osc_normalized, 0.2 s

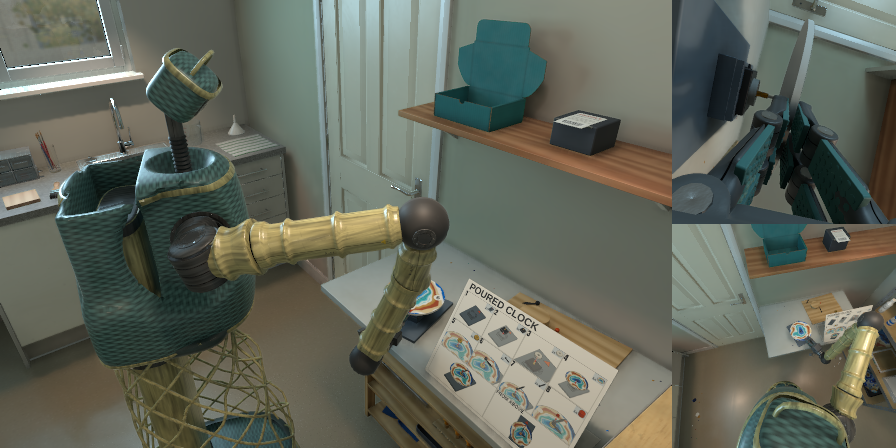R 616 -144 92, 73 68 2, 0 -2 100, 6. Base. Camera 158 -1225 1060, 21 85 -49, 97 -25 -4

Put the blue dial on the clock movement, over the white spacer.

[-0.005, -0.002, -0.030, 0.000, 0.000, 0.000, 1.00, 0.000, 0.000, 0.000]
